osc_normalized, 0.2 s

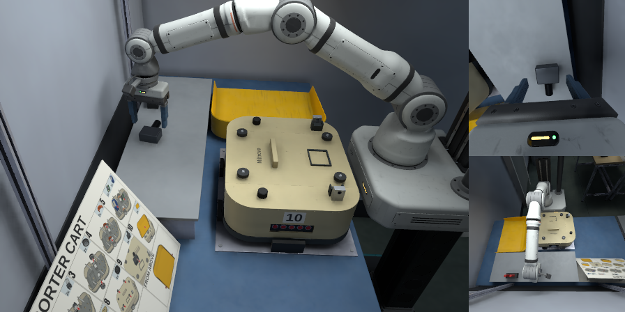R 772 -46 151, 0 0 -100, 98 -19 0, 78. Base. Camera 554 857 769, -3 -78 -63, -100 -1 6

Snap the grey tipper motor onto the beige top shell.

[0.005, -0.006, -0.046, 0.000, 0.000, 0.000, -0.42, 0.000, 0.000, 0.000]
